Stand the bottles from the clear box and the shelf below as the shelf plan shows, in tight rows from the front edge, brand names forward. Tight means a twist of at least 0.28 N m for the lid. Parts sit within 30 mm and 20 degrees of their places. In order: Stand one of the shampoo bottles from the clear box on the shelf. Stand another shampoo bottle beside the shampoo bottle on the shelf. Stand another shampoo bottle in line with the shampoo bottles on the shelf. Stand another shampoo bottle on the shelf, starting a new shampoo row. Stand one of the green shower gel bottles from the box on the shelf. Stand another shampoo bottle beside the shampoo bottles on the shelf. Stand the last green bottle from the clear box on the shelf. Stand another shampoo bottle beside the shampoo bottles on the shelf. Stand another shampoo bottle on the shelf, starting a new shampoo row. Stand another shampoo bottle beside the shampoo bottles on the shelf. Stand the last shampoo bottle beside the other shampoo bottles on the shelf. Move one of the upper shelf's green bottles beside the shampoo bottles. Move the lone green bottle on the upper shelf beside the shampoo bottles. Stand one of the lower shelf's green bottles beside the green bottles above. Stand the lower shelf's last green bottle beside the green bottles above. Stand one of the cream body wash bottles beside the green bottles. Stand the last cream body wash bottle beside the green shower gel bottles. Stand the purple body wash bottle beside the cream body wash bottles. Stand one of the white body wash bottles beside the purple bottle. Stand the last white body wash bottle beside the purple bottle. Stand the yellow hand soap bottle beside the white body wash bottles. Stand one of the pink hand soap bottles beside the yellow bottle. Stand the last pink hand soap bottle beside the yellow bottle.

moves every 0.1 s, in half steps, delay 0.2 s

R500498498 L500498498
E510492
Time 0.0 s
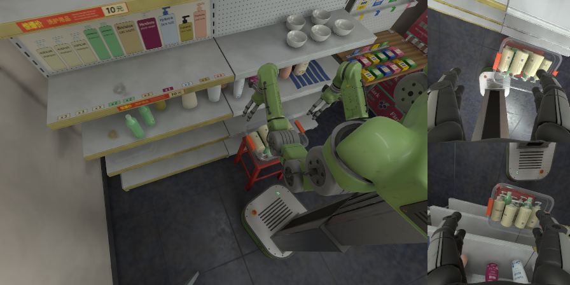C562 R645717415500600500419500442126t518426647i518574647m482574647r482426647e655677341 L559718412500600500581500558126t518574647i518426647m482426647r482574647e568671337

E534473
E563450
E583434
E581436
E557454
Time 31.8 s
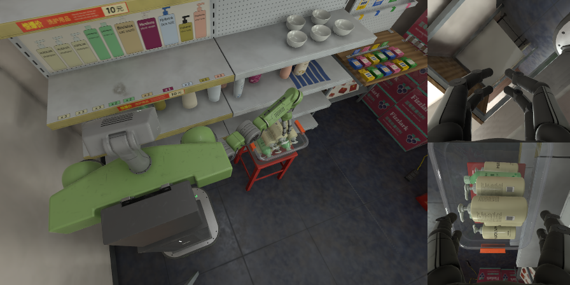C562 R605765423501600501458499591126t518420643i518580643m482580643r482420643e544716377 L399851263520519404565571527020t518518646i518482647m482482647r482518647e398770293

R503492484507440498500
R503492484507438498500
R503492484507438498500
R505492485507438496500
R505492485507438496500e508516488
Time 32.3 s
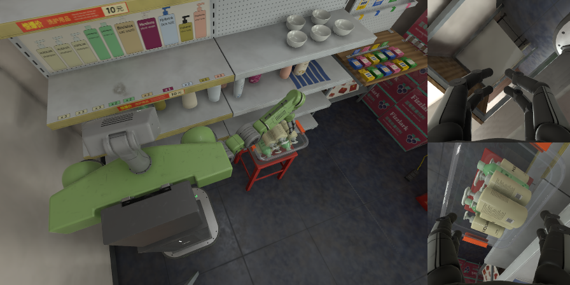C562 R606763420501600508417496556126t518420643i518580643m482580643r482420643e544720373 L399851263520519404565571527020t518518646i518482647m482482647r482518647e398770293

R503492484507436496500e509516490 Le498498506
R503492484507436498500
R505492485507438498500
R504494487507440496500
R504492487506446495500
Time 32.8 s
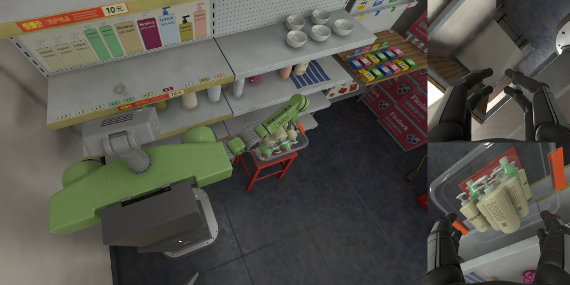C562 R607761417497599514400497502126t518420643i518580643m482580643r482420643e547723370 L399851263520519404565571527020t518518646i518482647m482482647r482518647e398770294

R502494488505456497500
R500494494502476499500
hold
hold
R498498499500500500500
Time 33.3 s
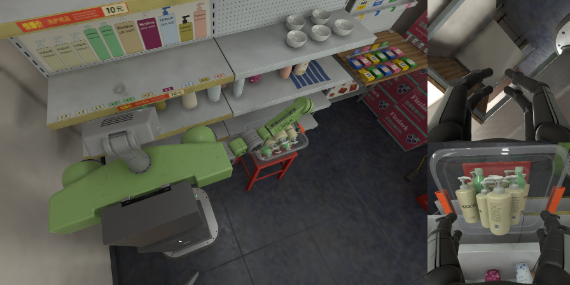C562 R608760414494599516406500466126t518420643i518580643m482580643r482420643e548723368 L399851263520519404565571527020t518518646i518482647m482482647r482518647e398770294

hold
Rt500502501i500498501m500496502r500502501
Rt500507503i500492503m500490503r500508503
Rt500511503i500489503m500487502r500511503
Ri500490502m500490501r500510502
Rt500505501i500490501m500490500r500510501
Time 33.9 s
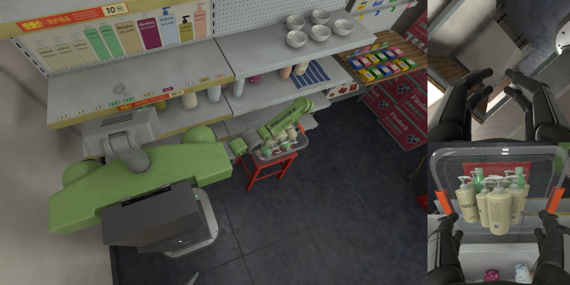C562 R608760414494599516406500466126t518427646i518573646m482571646r482427646e548722368 L399851263520519404565571527020t518518646i518482647m482482647r482518647e398770294

Rt500502500i500488500m500488500r500512500
Rt500503500i500487500m500487500r500512500
Rt500508500i500488500m500487500r500512500
Rt500511500i500487500m500494500r500513500
Rt500510500i500494500m500494500r500506500
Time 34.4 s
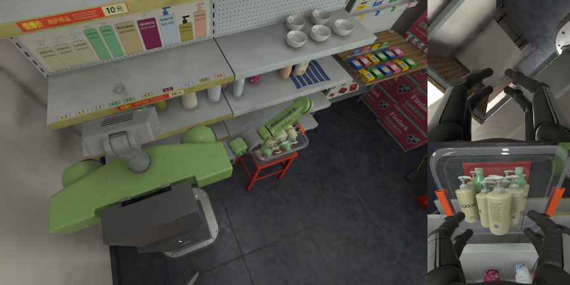C562 R608760414494599516406500466103t518436646i518555646m482553646r482445646e548722368 L399851263520519404565571527020t518518646i518482647m482482647r482518647e398770294

Rt500509500i500495500m500495500r500505500
Rt500509500i500497500r500503500
Rt500504500i500498500r500502500
Rt500503500i500490500m500490500r500510500
Rt500501500i500499500m500499500r500501500
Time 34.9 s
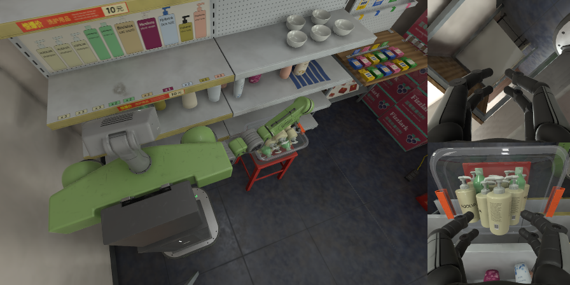C562 R608760414494599516406500466080t518451646i518546646m482546646r482453646e548722368 L399851263520519404565571527020t518518646i518482647m482482647r482518647e398770294

Ri500499500m500499500r500502500
R498502501t500504500i500503500m500504500r500497500
R492516514502502501500i500502500
R488534528
R484552533502502501500
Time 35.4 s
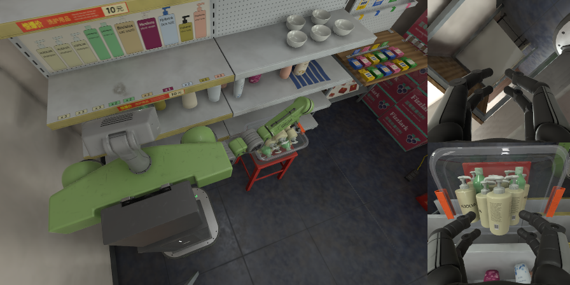C562 R608761416494598517406500466074t518454646i518544646m482544646r482456646e548723369 L399851263520519404565571527020t518518646i518482647m482482647r482518647e398770294

R484562531
R489566522
R493562515502500499500
R495550509
R494538507
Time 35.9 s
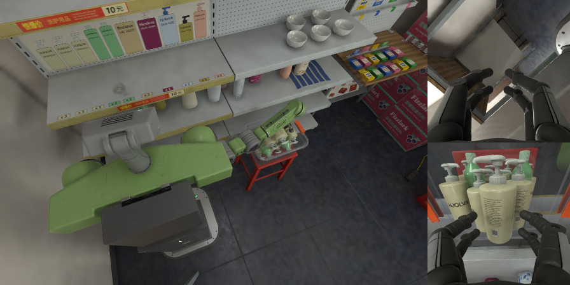C562 R605777423493598518406500467074t518455647i518545646m482545646r482455646e545731371 L399851263520519404565571527020t518518646i518482647m482482647r482518647e398770294

R496526505
R498520501
R498510499
hold
hold
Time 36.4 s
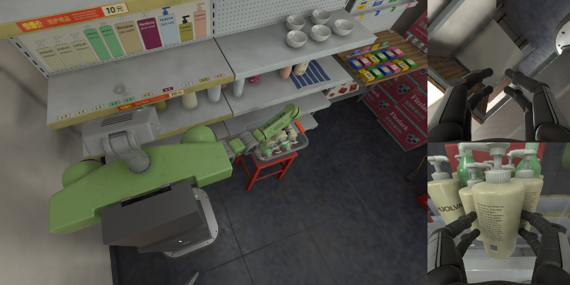C562 R604785424494598518406500467074t518455647i518545646m482545646r482455646e544734371 L399851263520519404565571527020t518518646i518482647m482482647r482518647e398770294

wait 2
Rt500503500i500497500m500497500r500503500
Rt500505500i500495500m500494500r500505500
Rt500505500i500495500r500505500
Rt500501500i500499500m500500501r500501500
Rt500509499i500486499m500486499r500514499
Rt500519497i500472495m500472495r500527495
Rt500527494i500462490m500462490r500537490
hold
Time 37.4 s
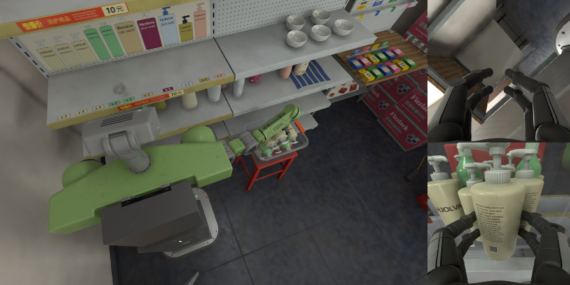C562 R604785424494598518406500467066t518459646i518541647m482541647r482459646e544734371 L399851263520519404565571527020t518518646i518482647m482482647r482518647e398770294

hold
R499482498
R499464496
R501432496
R502406494
R502398494
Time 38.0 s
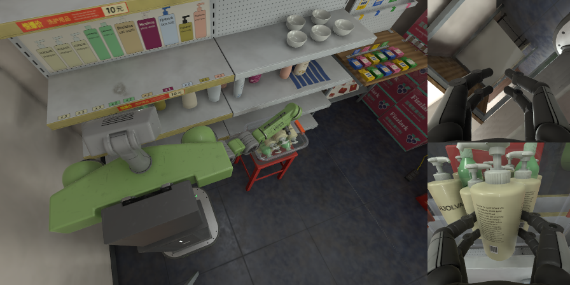C562 R604779424494598518406500467065t518460646i518541647m482541646r482460646e544732371 L399851263520519404565571527020t518518646i518482647m482482647r482518647e398770294

R500410494
R499442498
R501474498499502502500
hold
R499494498500500500500
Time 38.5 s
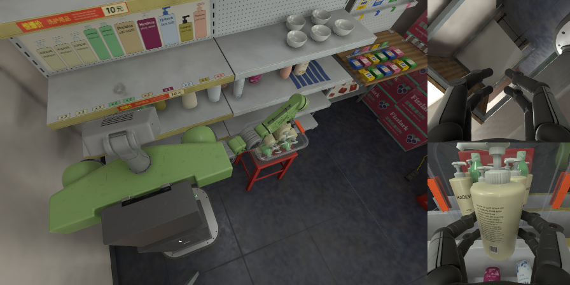C562 R605762423494598518405500467065t518460646i518541647m482541646r482460646e547723372 L399851263520519404565571527020t518518646i518482647m482482647r482518647e398770294

hold
hold
hold
hold
B500504500
B500514500
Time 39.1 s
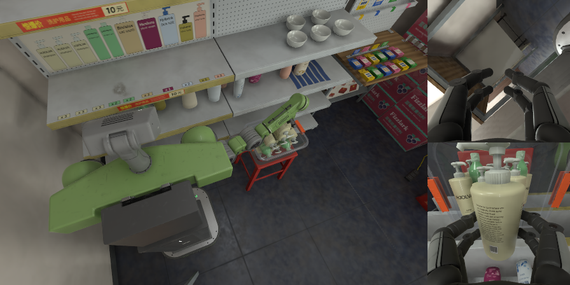C562 R605762423493598518405500467065t518460646i518541647m482541646r482460646e547723372 L399851263520519404565571527020t518518646i518482647m482482647r482518647e398770294

B501528500
B501542500
B502553500
B502560500
B502562500
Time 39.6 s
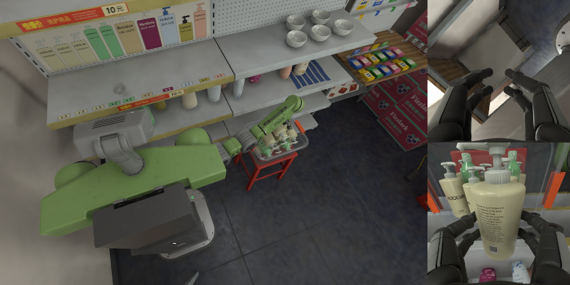C562 R593763419493598518405499467065t518460646i518541647m482541646r482460646e531723367 L387851259520519404565571527020t518518646i518482647m482482647r482518647e383770289

B501559500
B501552500
B501543499
B501530499
B501515500
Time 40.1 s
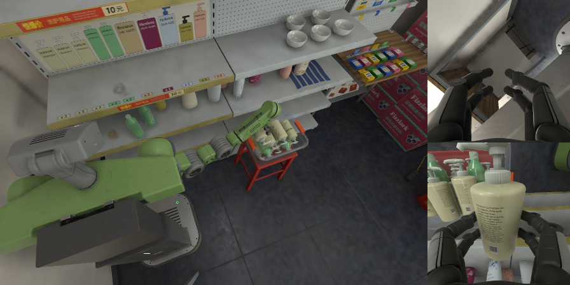C562 R563762409494598518406500467065t518460646i518541647m482541646r482460646e504723358 L358852250520519404565571527020t518518646i518482647m482482647r482518647e355769280

hold
hold
hold
hold
hold
